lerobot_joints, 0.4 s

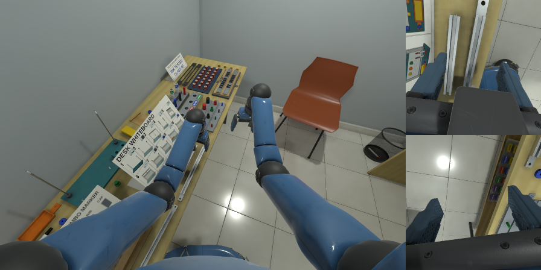R joints 1 40 72 8 -110 1, 659 -197 186, 4 12 -99, -2 99 12, 94. L joints -20 32 74 0 -100 -1, 604 20 116, 9 -4 -100, -37 -93 0, 75. Torso joints 662. Base. Head 0 52. Camera 106 0 831, 62 0 -78, 0 -100 0
{"right_j1.pos": 0.9, "right_j2.pos": 40.2, "right_j3.pos": 71.9, "right_j4.pos": 7.6, "right_j5.pos": -109.9, "right_j6.pos": 1.0, "right_grip.pos": 100, "left_j1.pos": -20.4, "left_j2.pos": 31.8, "left_j3.pos": 74.0, "left_j4.pos": 0.3, "left_j5.pos": -100.4, "left_j6.pos": -1.1, "left_grip.pos": 79, "t1.pos": 661.9, "forward.pos": 0.0, "left.pos": 0.0, "turn_left.pos": 0.0, "pan.pos": -0.1, "tilt.pos": 51.6}

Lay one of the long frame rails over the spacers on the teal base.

{"right_j1.pos": 0.9, "right_j2.pos": 40.2, "right_j3.pos": 71.9, "right_j4.pos": 7.6, "right_j5.pos": -109.9, "right_j6.pos": 1.0, "right_grip.pos": 100, "left_j1.pos": -20.5, "left_j2.pos": 30.5, "left_j3.pos": 75.5, "left_j4.pos": 0.1, "left_j5.pos": -100.0, "left_j6.pos": -1.1, "left_grip.pos": 79, "t1.pos": 661.8, "forward.pos": 0.0, "left.pos": -0.1, "turn_left.pos": 0.0, "pan.pos": 0.0, "tilt.pos": 51.7}
